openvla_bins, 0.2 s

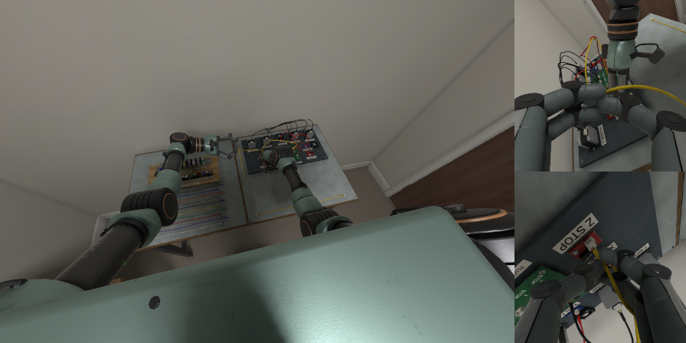R 43 -66 916, -26 0 97, -87 -43 -23, 0, tips 0 -3 144, 12 7 147, -12 1 145. L -84 -111 756, 93 -2 37, -3 99 12, 0, tips 0 5 129, 12 -3 131, -12 -3 131. Base. Camera 812, 0 -51 -86

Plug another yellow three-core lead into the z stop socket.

128 129 130 128 128 128 0 128 128 128 128 128 128 128 128 128 128 128 128 128 128 128 1 128 128 128 128 128 128 128 128 128 128 128 128
